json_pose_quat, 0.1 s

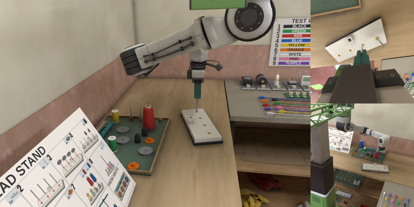R 472 -372 143, 0 0 -100, 3 -100 0, 5. Base. Camera 426 711 548, 20 -90 -38, -98 -20 -4
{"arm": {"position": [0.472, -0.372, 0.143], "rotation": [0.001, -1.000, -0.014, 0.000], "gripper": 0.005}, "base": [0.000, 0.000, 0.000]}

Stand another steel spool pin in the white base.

{"arm": {"position": [0.460, -0.373, 0.134], "rotation": [0.000, -1.000, -0.013, 0.001], "gripper": 0.000}}
